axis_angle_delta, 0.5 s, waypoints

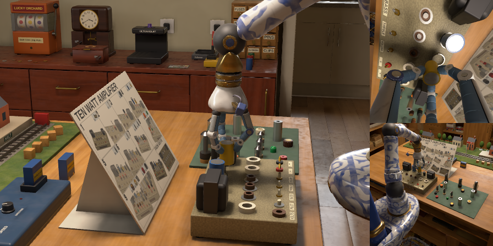R 478 148 140, 0 -1 -100, 100 -10 0, 28, tips 0 -22 146, 19 11 146, -19 11 146. Base. Camera 341 1435 594, 17 -94 -30, -98 -18 0

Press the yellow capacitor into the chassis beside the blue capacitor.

position: 1.7 1.4 -1.4; rotation: 0.76 -0.65 0.03 0.6; gripper: 1.4; thumb: 0.0 1.6 -0.7; index: -2.2 -1.3 -1.3; middle: 2.1 -1.1 -1.1
base: 0.0 0.0 0.0
